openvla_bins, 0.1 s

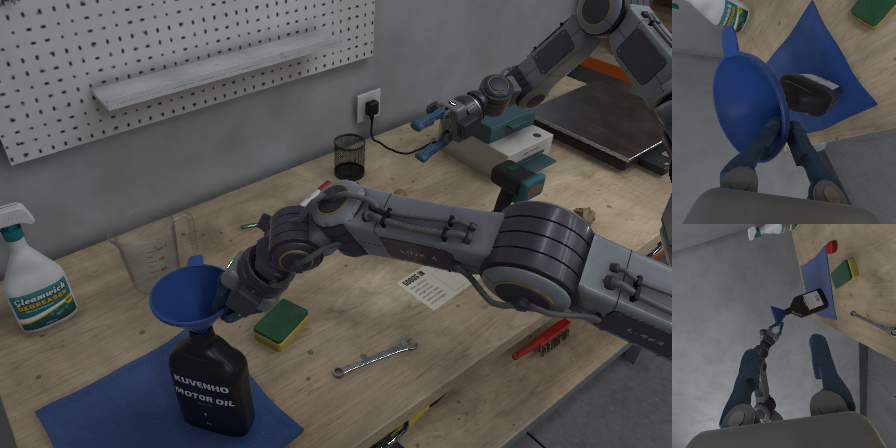R 155 -151 1050, -81 52 -28, 21 70 68, 54. L -147 114 780, -57 54 62, 78 59 20, 2. Base. Camera 846, -1 -79 -62

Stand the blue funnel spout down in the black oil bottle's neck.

128 128 128 128 128 128 193 128 128 128 128 128 128 86 128 128 128
